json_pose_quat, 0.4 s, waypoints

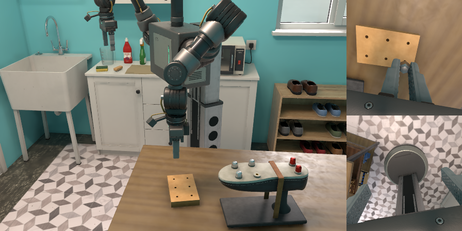R 382 -64 398, 0 0 -100, 0 -100 0, 110. L 346 577 139, 1 0 -100, -40 -91 -1, 15. Camera 765 1437 726, -39 -82 -42, -90 44 -1
{"right": {"position": [0.382, -0.064, 0.398], "rotation": [0.000, 1.000, 0.000, -0.001], "gripper": 0.110}, "left": {"position": [0.346, 0.577, 0.139], "rotation": [0.002, -0.978, 0.207, -0.003], "gripper": 0.015}}

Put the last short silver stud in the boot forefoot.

{"right": {"rotation": [0.000, 1.000, -0.001, 0.000]}, "left": {"position": [0.303, 0.657, 0.199], "rotation": [0.000, -0.992, -0.126, 0.000], "gripper": 0.009}}
